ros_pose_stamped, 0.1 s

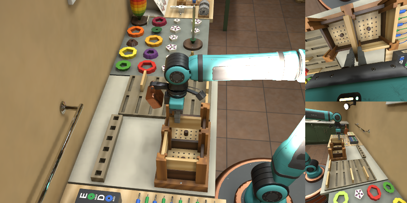R 424 -137 1005, 0 0 -100, 41 91 0, 11. Camera 723 760 1928, -17 -73 -66, -96 27 -5
pose: {position: {x: 0.4244, y: -0.1373, z: 1.0050}, orientation: {x: 0.208, y: 0.978, z: -0.001, w: 0.001}}
gripper: {position: 0.0107}

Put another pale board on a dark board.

pose: {position: {x: 0.4234, y: -0.1374, z: 1.0020}, orientation: {x: 0.208, y: 0.978, z: -0.001, w: 0.000}}
gripper: {position: 0.0000}
